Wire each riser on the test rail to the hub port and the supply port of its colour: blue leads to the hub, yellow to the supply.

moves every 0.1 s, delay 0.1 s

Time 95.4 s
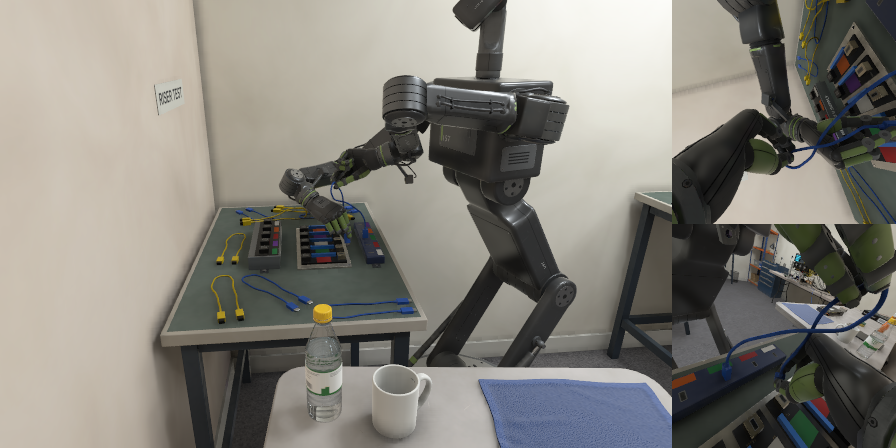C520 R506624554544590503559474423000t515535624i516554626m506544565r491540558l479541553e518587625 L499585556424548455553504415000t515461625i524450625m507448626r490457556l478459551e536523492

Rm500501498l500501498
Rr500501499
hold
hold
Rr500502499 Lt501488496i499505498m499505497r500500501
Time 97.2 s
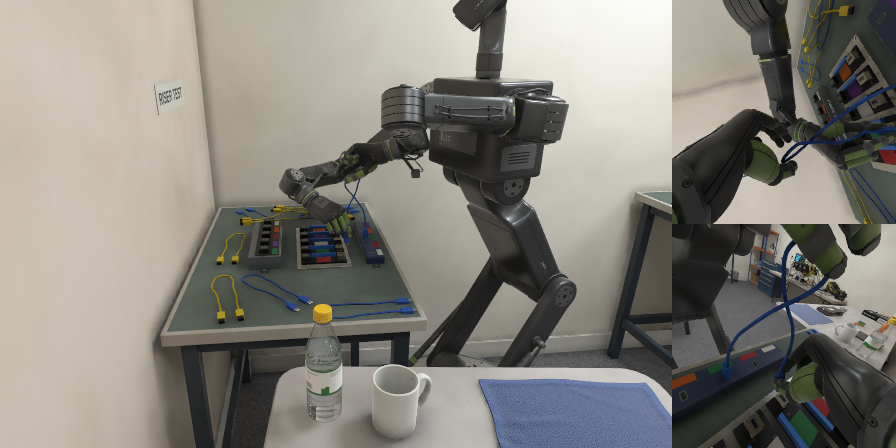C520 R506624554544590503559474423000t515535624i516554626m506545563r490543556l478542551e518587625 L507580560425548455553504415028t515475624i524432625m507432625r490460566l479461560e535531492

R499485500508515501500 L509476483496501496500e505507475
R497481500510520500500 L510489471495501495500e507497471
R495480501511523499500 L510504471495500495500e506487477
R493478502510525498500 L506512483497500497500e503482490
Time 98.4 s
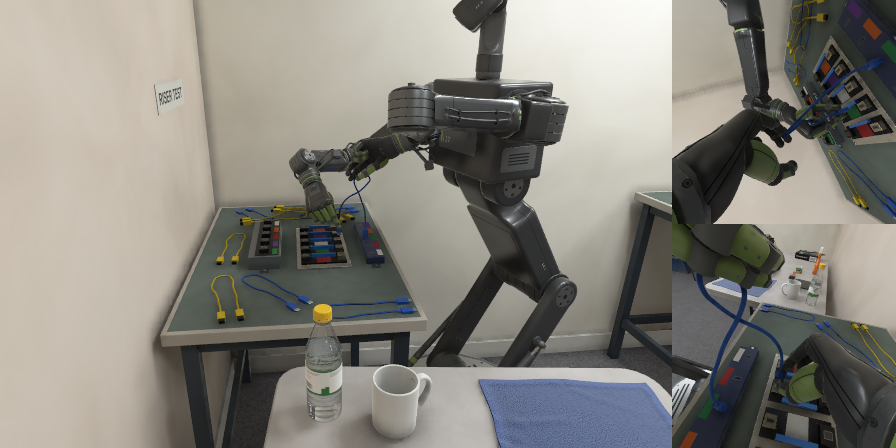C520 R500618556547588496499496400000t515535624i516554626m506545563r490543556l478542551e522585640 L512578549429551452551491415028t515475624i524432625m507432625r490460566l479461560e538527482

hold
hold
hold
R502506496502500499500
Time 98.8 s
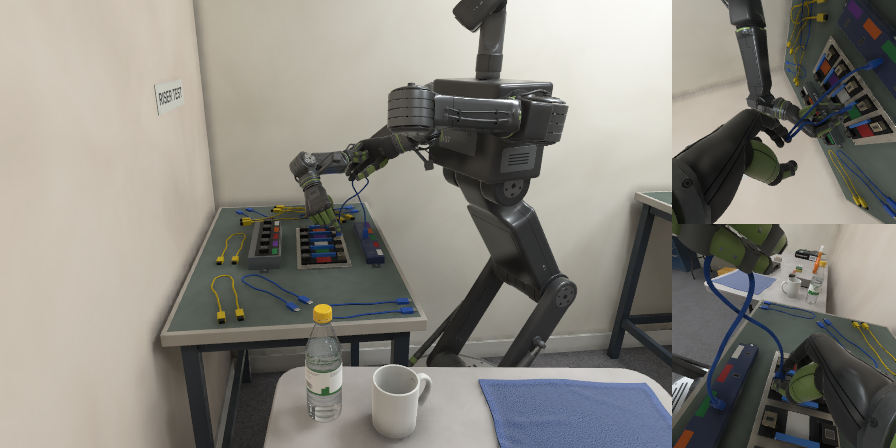C520 R500619556546589496499496400000t515535624i516554626m506545563r490543556l478542551e522585640 L512578549429551452551491415028t515475624i524432625m507432625r490460566l479461560e537527482

R502512493502500498500
R501512495
R501508498
R502505499
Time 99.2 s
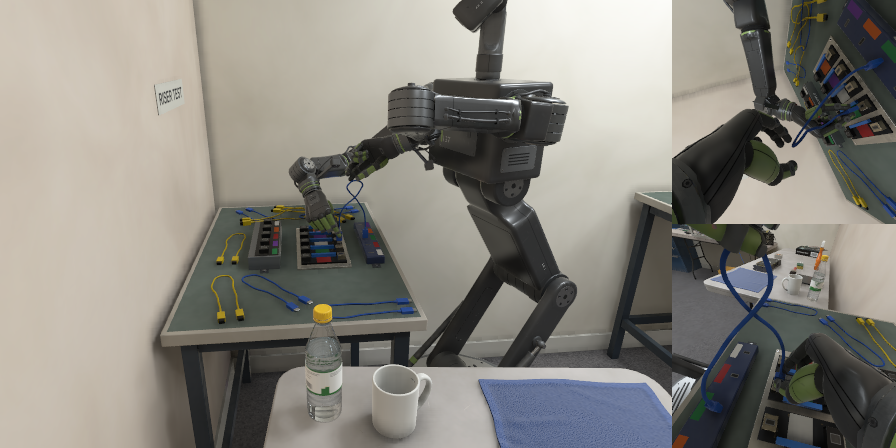C520 R500624554548588498499498400000t515535624i516554626m506545563r490543556l478542551e522587638 L512578549429551452551491415028t515475624i524432625m507432625r490460566l479461560e537527482

R501504500 L502499500
R501503500
R501504500
R501505500
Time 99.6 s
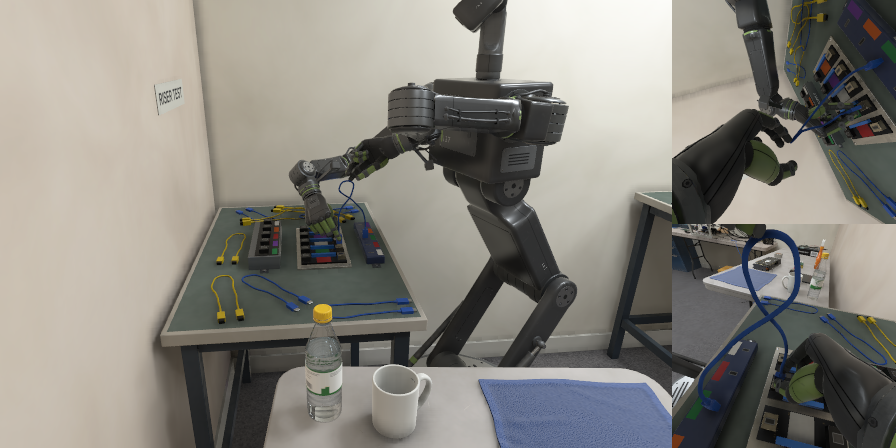C520 R500625554548588497499498400000t515536624i516554626m506545563r490543556l478542551e522587637 L512578549429551452551491415028t515475624i524432625m507432625r490460566l479461560e537527482

R501504500
R501504500
hold
hold
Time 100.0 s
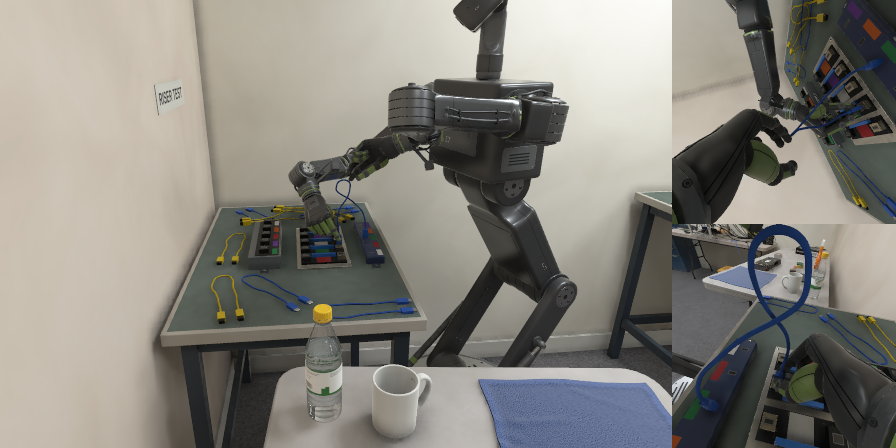C520 R500626554548588497499498400000t516536624i516554626m506545563r490543556l478542551e522587637 L512578549429551452551491415028t515475624i524432625m507432625r490460566l479461560e537527482

R502500500
hold
hold
hold
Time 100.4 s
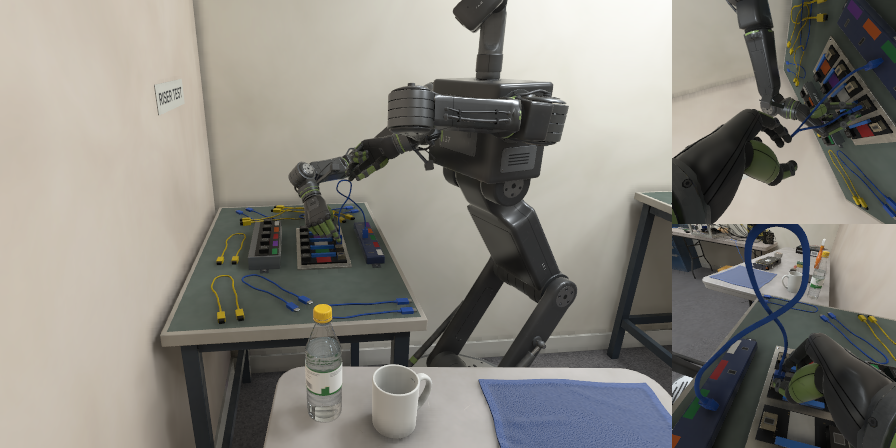C520 R500627554548588497499498400000t516536624i516554626m506545563r490543556l478542551e523587637 L512578549429551452551491415028t515475624i524432625m507432625r490460566l479461560e537527482

Rt501517494i503481492r500500501l500500501
R501502500t502525489i505473486
R501503500t502526489i502472485
R502504499i499473485r499500499
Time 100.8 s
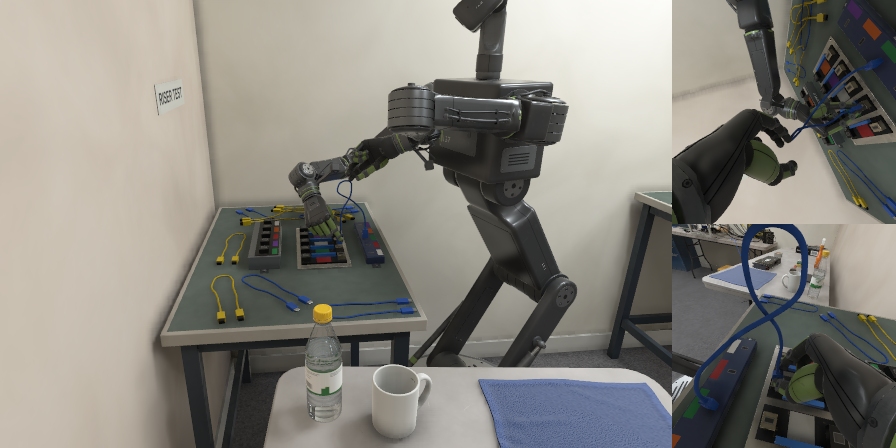C520 R500627554548588497499498400000t516536623i521553626m506545563r490543557l478542552e523587637 L512578549429551452551491415028t515475624i524432625m507432625r490460566l479461560e537527482

R501505500t504526489l500500499
Ri504473486
R501505500
hold
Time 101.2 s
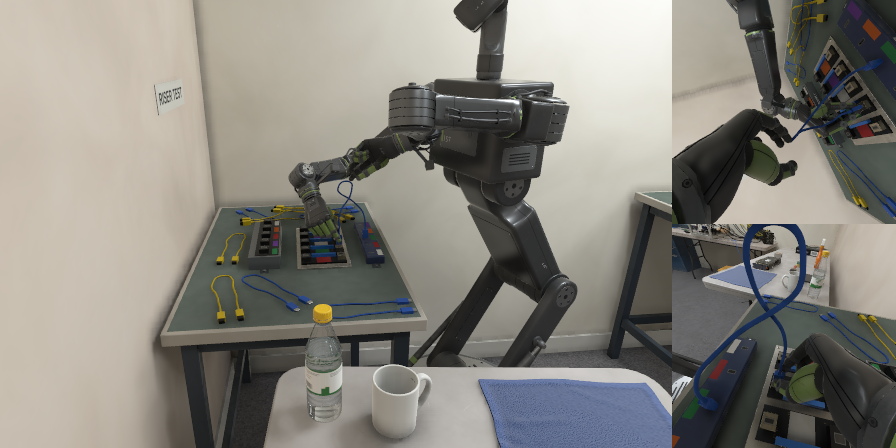C520 R500627554548588497499497400000t515536624i517553626m506545563r489543556l478542551e523587636 L512578549429551452551491415028t515475624i524432625m507432625r490460566l479461560e537527482

hold
hold
hold
hold
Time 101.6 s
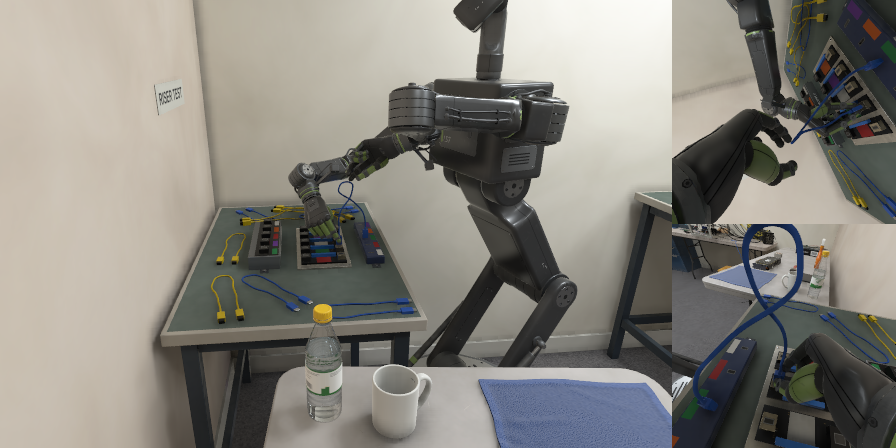C520 R500627554548588497499497400000t515536624i517553626m506545563r489543556l478542551e523588636 L512578549429551452551491415028t515475624i524432625m507432625r490460566l479461560e537527482

hold
Rt505531485i506469483
Rt506535482i507466479
R502506502t506536481i508465478
R502508502i508464478
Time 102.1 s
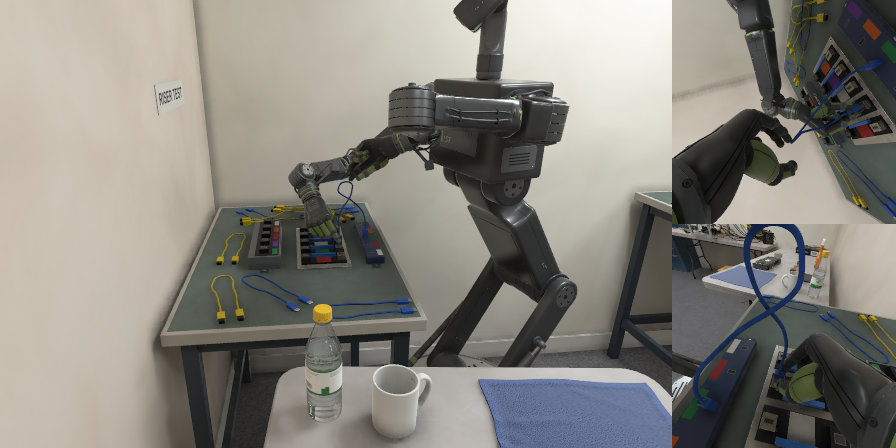C520 R500627554548588497499497400000t516537623i517553626m506545563r489543556l478542551e523588637 L512578549429551452551491415028t515475624i524432625m507432625r490460566l479461560e537527482

R501509503
R501510503
Rt504535482i508463477
R502509502
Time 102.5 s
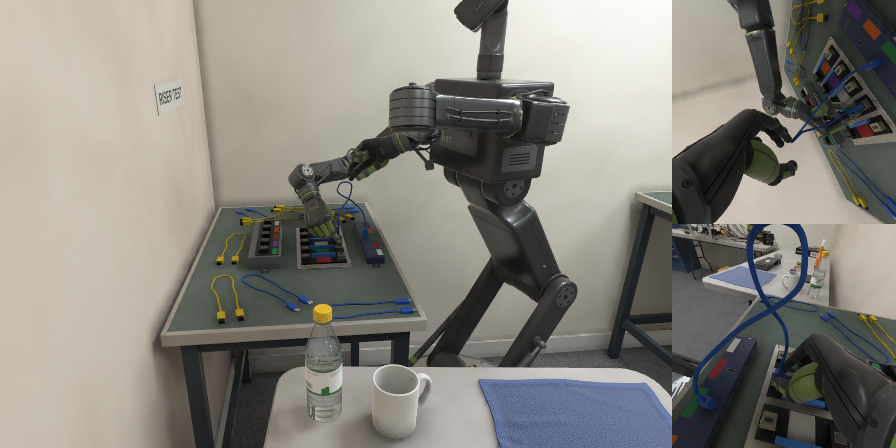C520 R499628554548588497499497400000t516537623i516554626m506545563r489543556l478542551e523588637 L512578549429551452551491415028t515475624i524432625m507432625r490460566l479461560e537527482

hold
hold
hold
hold
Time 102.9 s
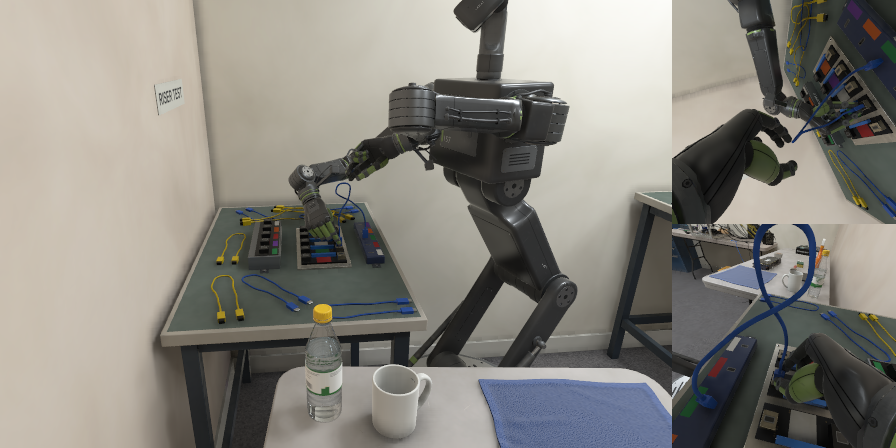C520 R500629554548588497499497400000t516537623i517554626m506545563r489543556l478542551e523588637 L512578549429551452551491415028t515475624i524432625m507432625r490460566l479461560e537527482

hold
R501501500
R501498499
R501497499
R501497499
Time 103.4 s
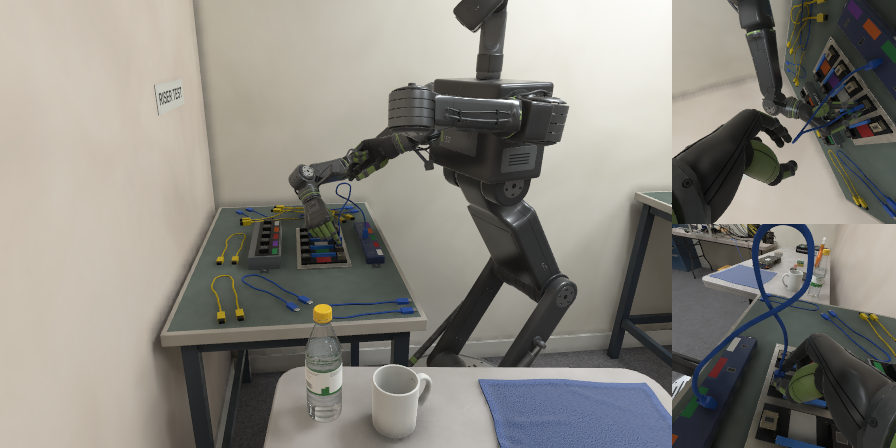C520 R500628554548588498499498400000t515537623i517554626m506545563r489543556l478542551e523588637 L512578549429551452551491415028t515475624i524432625m507432625r490460566l479461560e537527482

hold
R501497500
hold
hold
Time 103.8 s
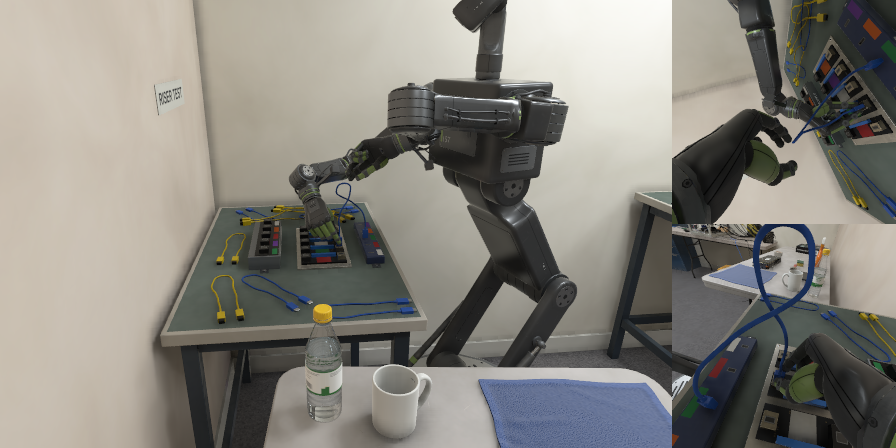C520 R500628554548588497499498400000t515537623i516554626m506545563r489543556l478542551e523588637 L512578549429551452551491415028t515475624i524432625m507432625r490460566l479461560e537527482

R501498499
R501499499t505527488i506471485
Rt502510497i502490496
Rt500499500i500501500
Rt500497500i500503500
Rt500496500i499504500
Rt500488500i498515499m500498503r500500503l501498503
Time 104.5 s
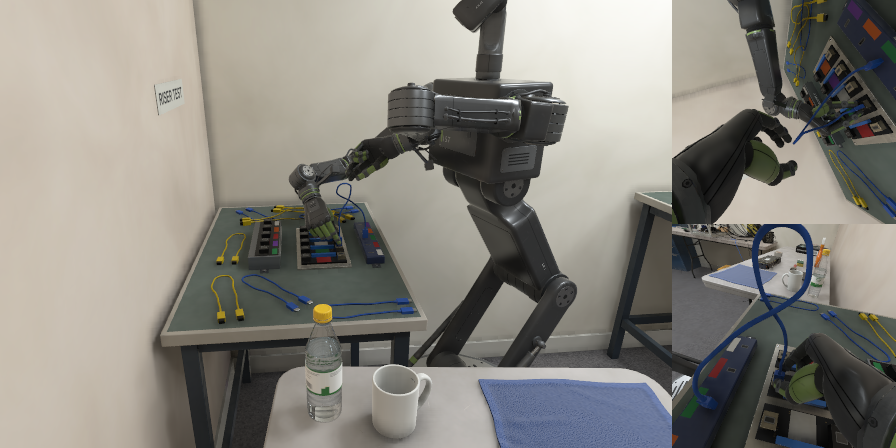C520 R500628554548588497499498400002t515534624i516556626m506545563r489543556l478542551e523588637 L512578549429551452551491415028t515475624i524432625m507432625r490460566l479461560e537527482

Ri499513499m500499503r500499504l500499503
Rt500495500i499508499m500499507r501498507l501498505
Ri500501500m500500505r500500504
Rr500501504l500500502
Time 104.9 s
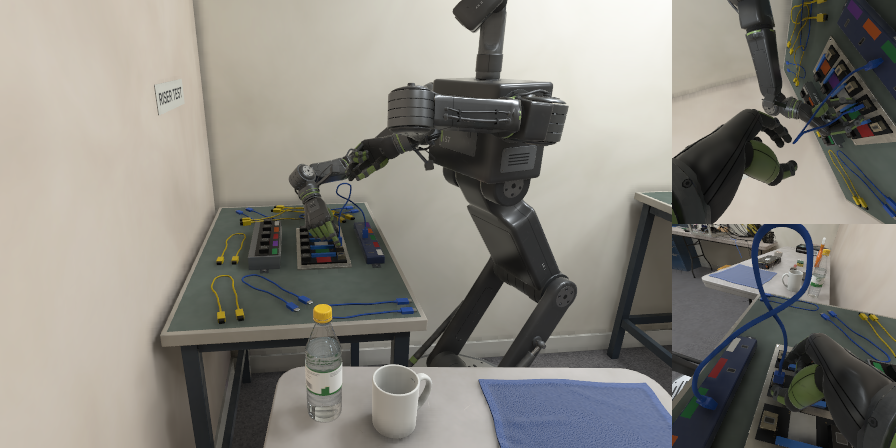C520 R500628554548588497499498400017t515524624i515569625m506543569r490541562l478540555e523588637 L512578549429551452551491415028t515475624i524432625m507432625r490460566l479461560e537527482

R501498500m500500502r500500502l500500502
R501492500m500500502r500500502
R501485500m500500502r500499501l501500502
R500477499m500500502r500499501
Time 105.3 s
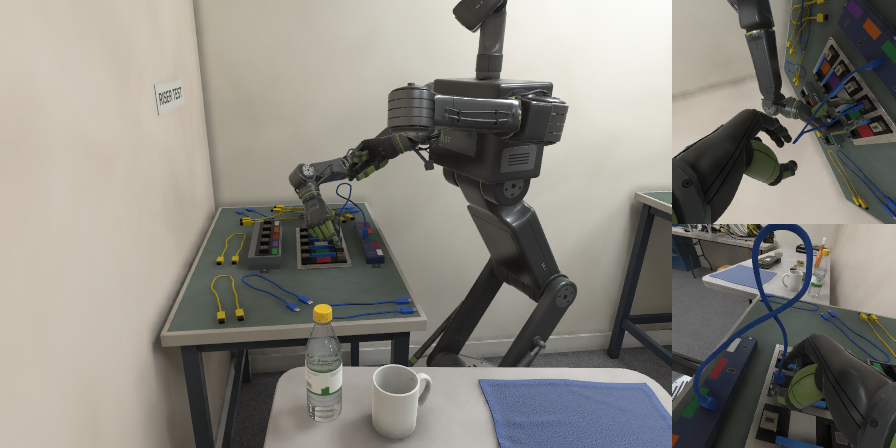C520 R500626554548588497499498400016t515525624i515569625m506543571r490541564l478539558e522587637 L512578549429551452551491415028t515475624i524432625m507432625r490460566l479461560e537527482

R498471500501499500500m500500502r500499501
R496464501l500499501
R494459503m500501501r500500501
R494455507
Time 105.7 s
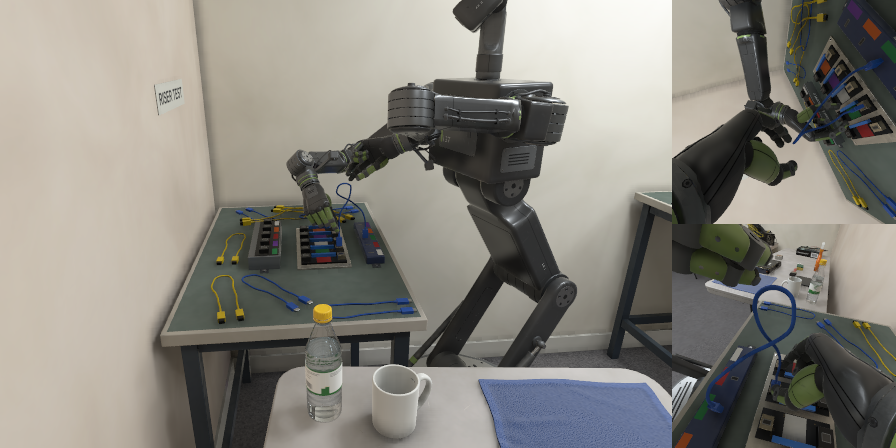C520 R498613555548588498499499400016t515525624i515569625m506543573r490540566l478539559e518582638 L512578549429551452551491415028t515475624i524432625m507432625r490460566l479461560e537527482

R496455511e490480507
R497458513m500500501
R498465513
R500478508
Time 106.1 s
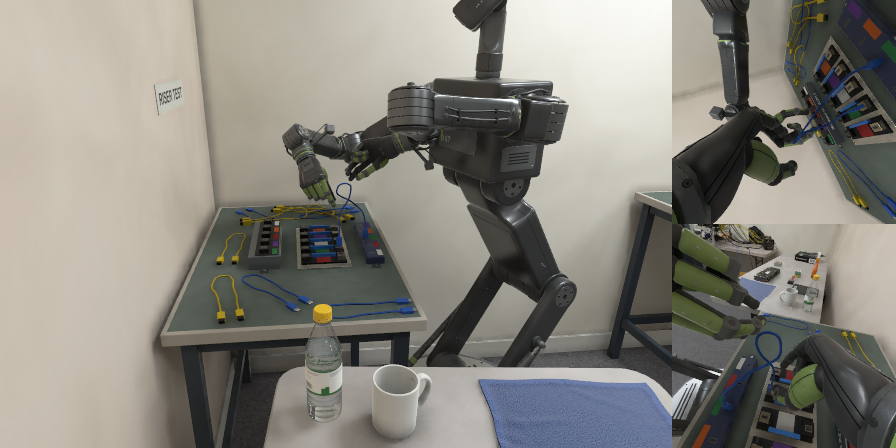C520 R495595560548588498499498400016t515525624i515569625m506544574r490540566l478539560e515575641 L512578549429551452551491415028t515475624i524432625m507432625r490460566l479461560e537527483

R500490503
R501497500
hold
hold
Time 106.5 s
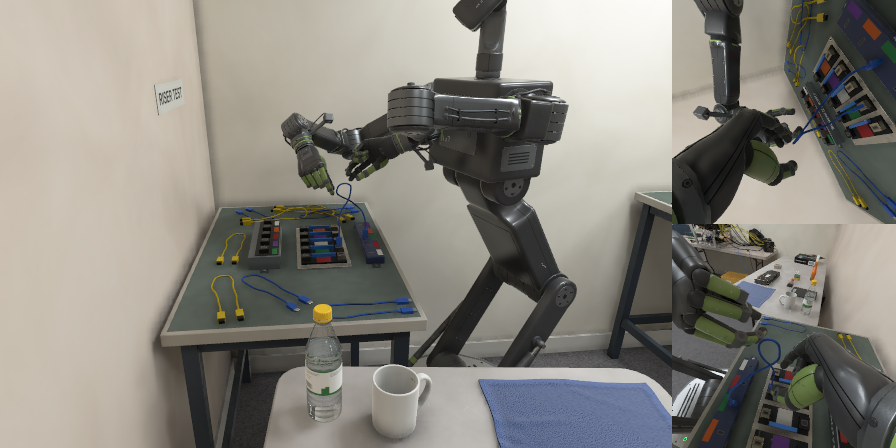C520 R495591561548588498499499400016t515525624i515569625m506543574r490540566l478539560e515574641 L512578549429551452551491415028t515475624i524432625m507432625r490460566l479461560e537527482

B501500499
B504499489
B509498473
B516497455
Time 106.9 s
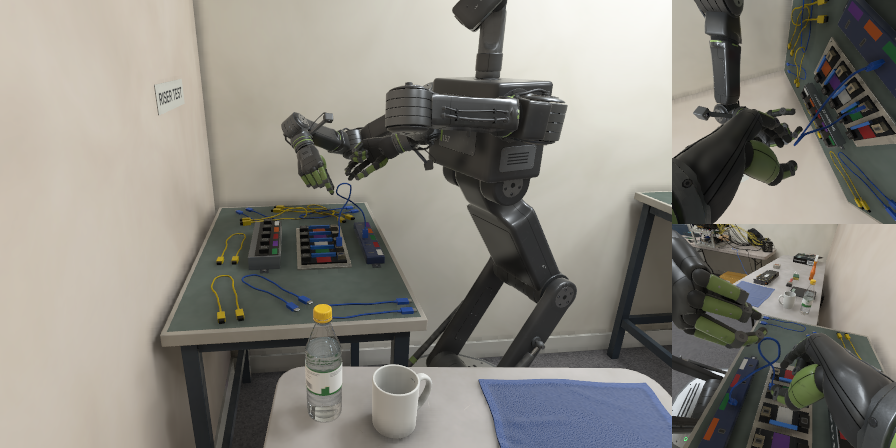C520 R494591565548588497495499400016t515525624i515569625m506543574r490540566l478539560e516574644 L510578552427551455548492413028t515475624i524432625m507432625r490460566l479461560e533527485

B520496444
B522495439
B520495444
B516496456
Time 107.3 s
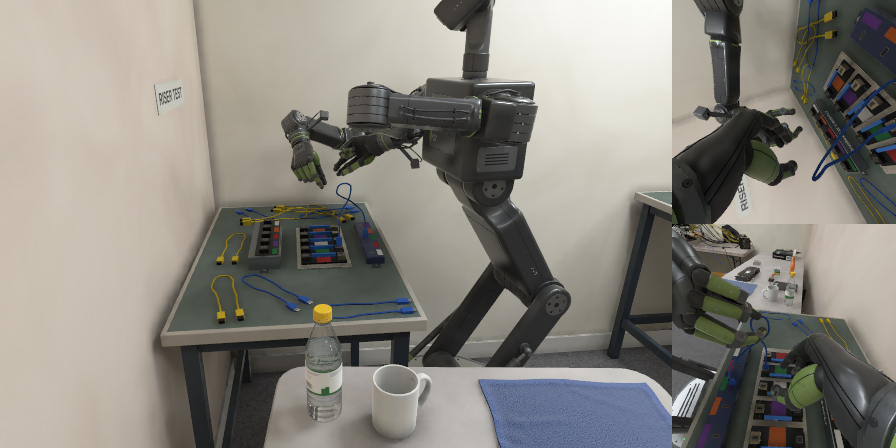C520 R486592582547588488478499402016t515525624i515569625m506543574r490540566l478539560e523574657 L500578567421551467533491406028t515475624i524432625m507432625r490460566l479461560e512527497

B509498473
hold
hold
hold
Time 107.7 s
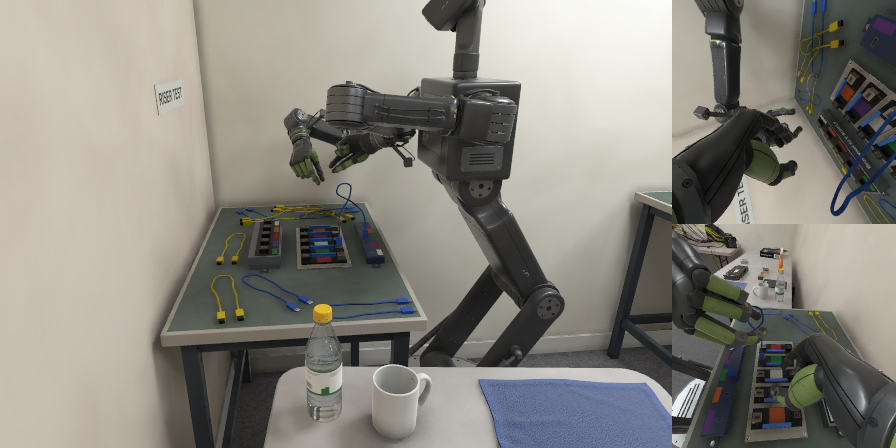C520 R486591588546588486474498404016t515525624i515569625m506543574r490540566l478539560e525574660 L500578572419551471528491404028t515475624i524432625m507432625r490460566l479461560e507527501

hold
hold
hold
hold
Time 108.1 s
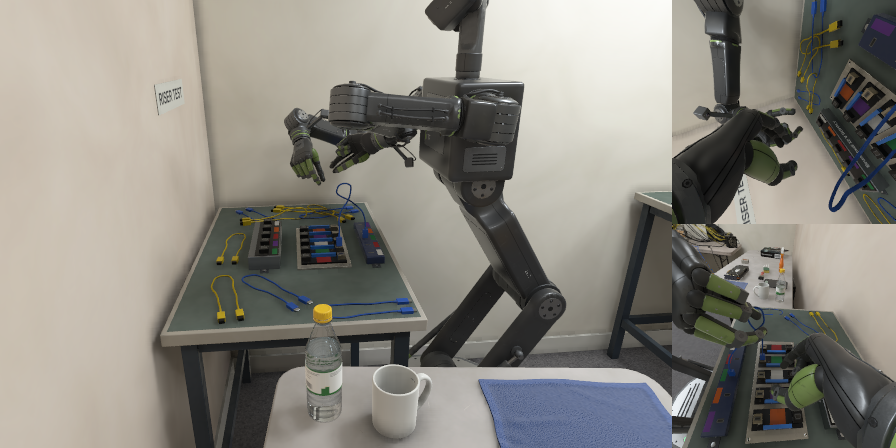C520 R486592588546588486474499403016t515525624i515569625m506543574r490540566l478539560e525574660 L499578572419551471528491404028t515475624i524432625m507432625r490460566l479461560e507527501

hold
R502486499 L499496487503496498500
R502473499 L493494474507491494500
R501462499 L482497465510487492500
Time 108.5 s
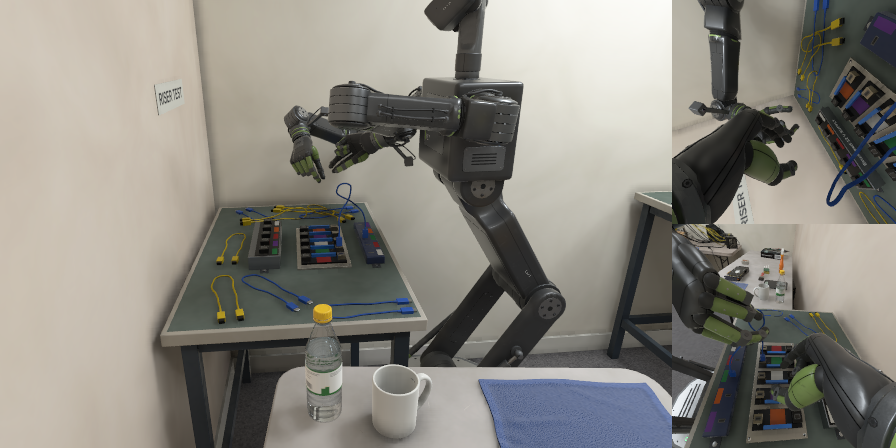C520 R486586588546588486474498404016t515525624i515569625m506543574r490540566l478539560e524572660 L498577567423556469534494406028t515475624i524432625m507432625r490460566l479461560e508527494

R501456498 L473502463512485491500
R501452499 L466508464513484490500e511515450
R502452499 L462511468514483489500e513519457
R502457500 L460513472514482490500
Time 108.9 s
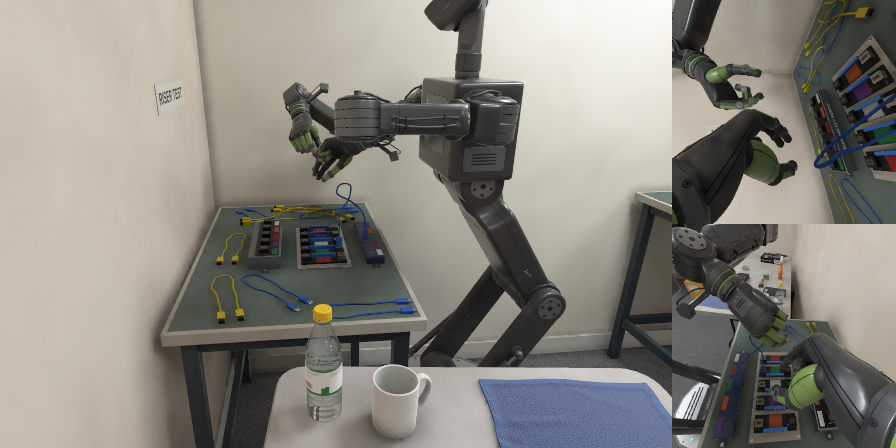C520 R486567587546588486474498404016t515525624i515569625m506543574r490540566l478539560e518564659 L484581551441572465555505417028t515475624i524432625m507432625r490460566l479461560e512533474

R502465500 L460515475514483490500
R502473500 L459517477514483491500
R501480500 L458519478514482491500
R501489499500499500500 L458521480513481491500
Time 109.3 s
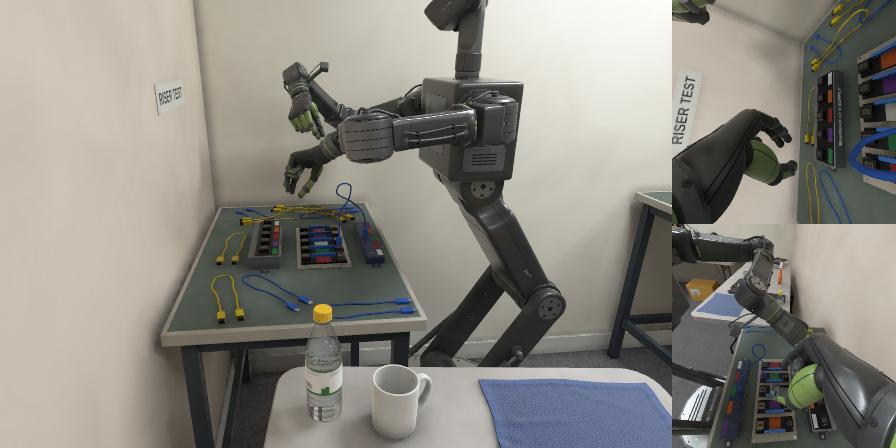C520 R486555588546588486473498404016t515525624i515569625m506543574r490540566l478539560e514559657 L467589542462587468576510436028t515475624i524432625m507432625r490460566l479461560e516540466

L458522481513481491500
L459524484514481492500
L459525487514481493500
L460528491513480493500
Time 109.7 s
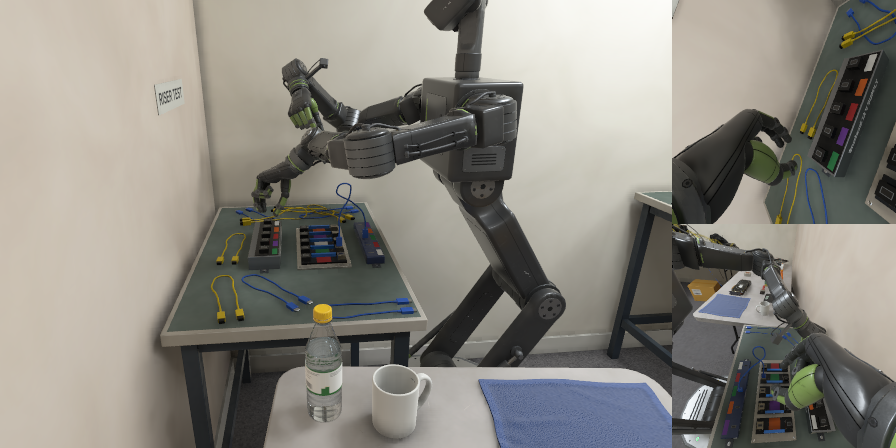C520 R486554587546588486474498403016t515525624i515569625m506543574r490540566l478539560e513558657 L449601535482596478592509463028t515475624i524432625m507432625r490460566l479461560e516547468

L461530495513480493500
L465533500512480494500
L469533504511480495500
L478529509509483496500
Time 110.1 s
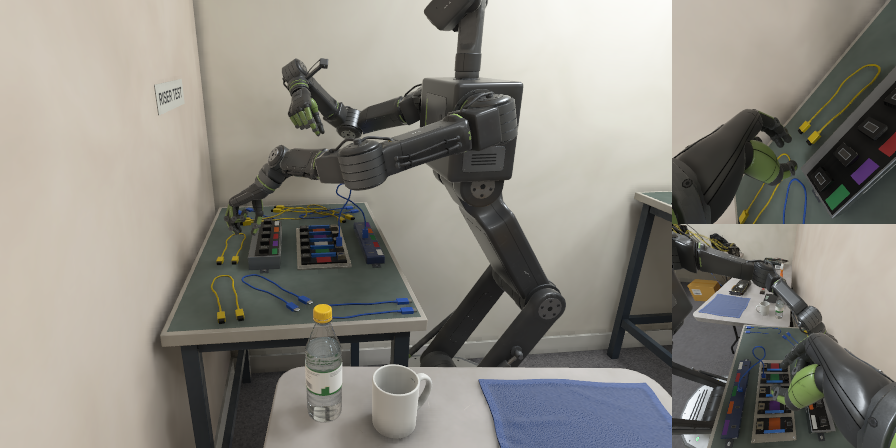C520 R486554587546588486474498403016t515525624i515569625m506543574r490540566l478539560e513558657 L434615534496600493600503493028t515475624i524432625m507432625r490460566l479461560e513555480

L486523512507487497500
L494517512504492499500
L498511509502496500500
L500506505
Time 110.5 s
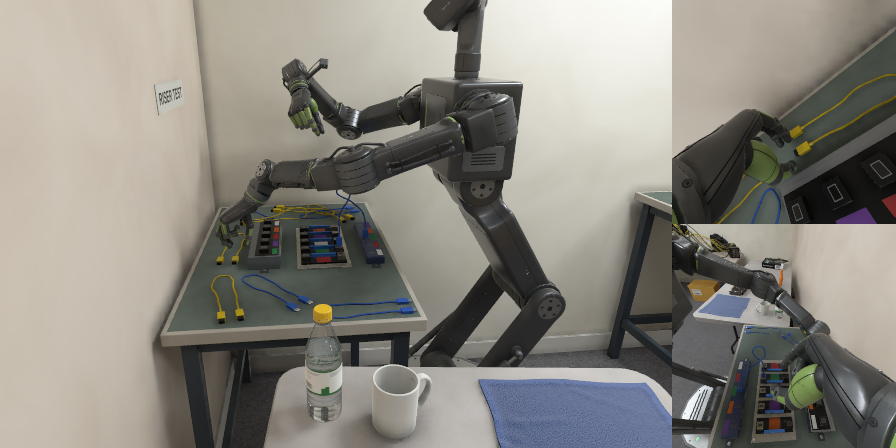C520 R486554588546588486474498403016t515525624i515569625m506543574r490540566l478539560e513558657 L430624539500600500600500507028t515475624i524432625m507432625r490460566l479461560e512560491

L501502502
hold
hold
hold
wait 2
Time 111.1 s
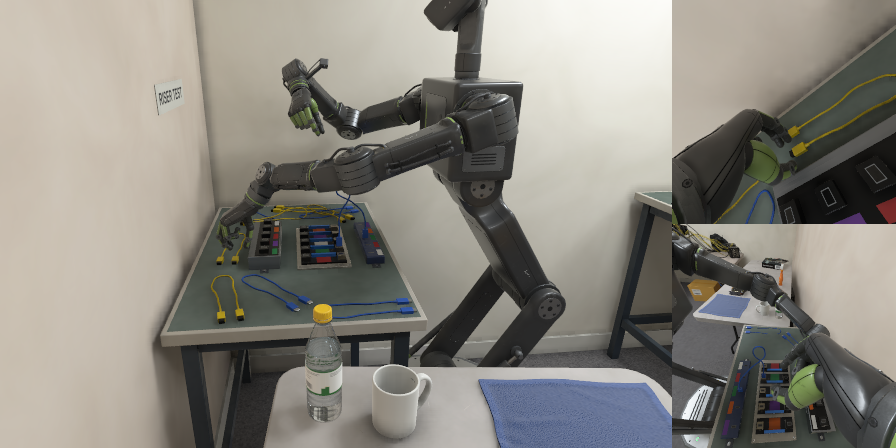C520 R486554587546588486474498403016t515525624i515569625m506543574r490540566l478539560e513558657 L430624540500600500600500507028t515475624i524432625m507432625r490460566l479461560e512560492

R502499499 L502498499
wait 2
L501498499
hold
L500500499
L495510500
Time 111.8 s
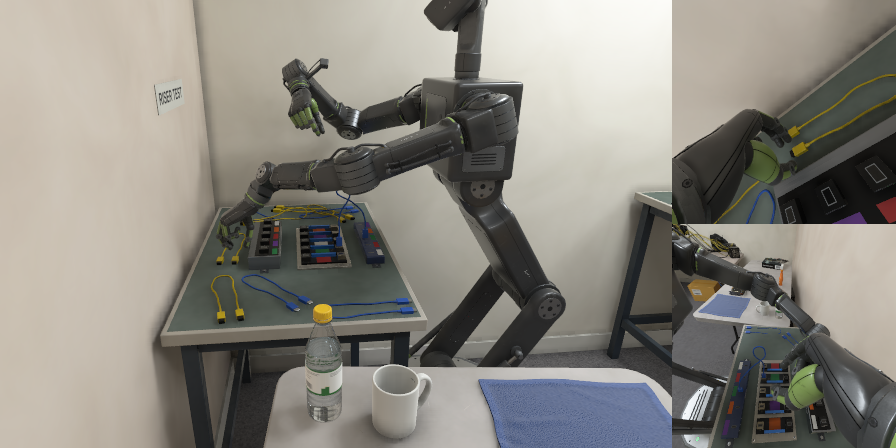C520 R486554587546588486474498403016t515525624i515569625m506543574r490540566l478539560e513558657 L430624539500600500600500507028t515475624i524432625m507432625r490460566l479461560e512560492

L491520502
L493522501500501500500
L498518500
R502498498 L501511498500500500500
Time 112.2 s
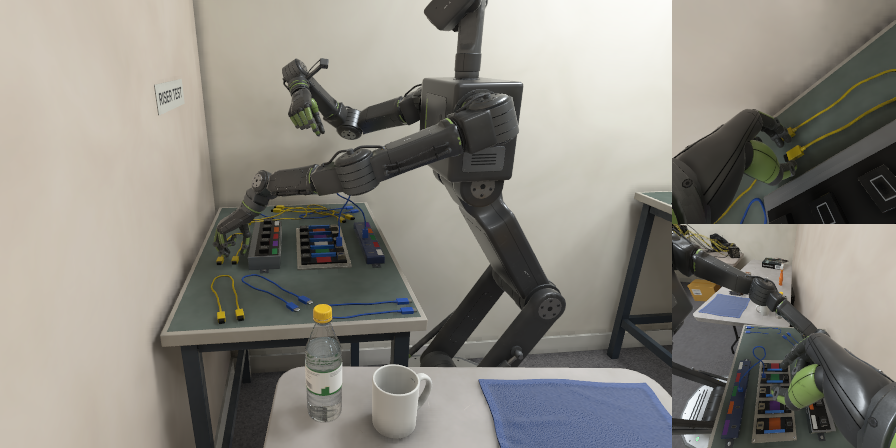C520 R486554588546588486474498403016t515525624i515569625m506543574r490540566l478539560e513558657 L426632540500600500600500506028t515475624i524432625m507432625r490460566l479461560e512563500

L502506499
hold
hold
hold
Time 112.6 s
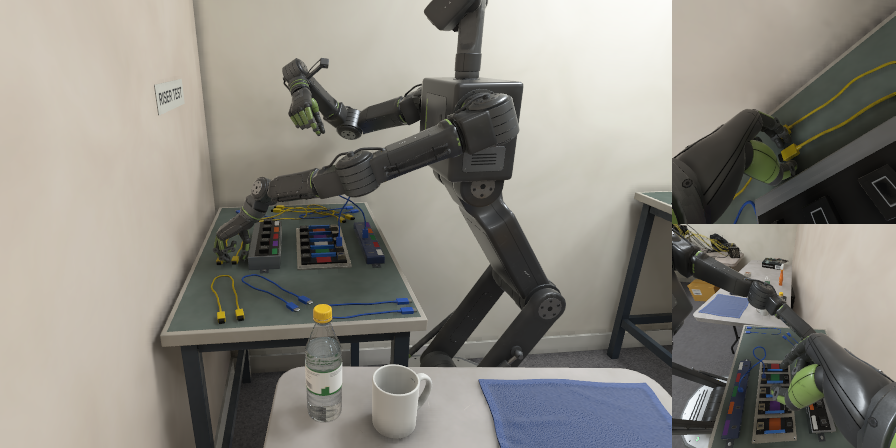C520 R486554587546588486474498403016t515525624i515569625m506543574r490540566l478539560e513558657 L426635540500600500600500506027t515475624i524432625m507433625r490460566l479461560e512564501

Lt500495500i500505500m500504501
hold
Lt500495500i500505500m500505500
Lt500496500i500505500m500505500
Lt500496500i500505500m500505500
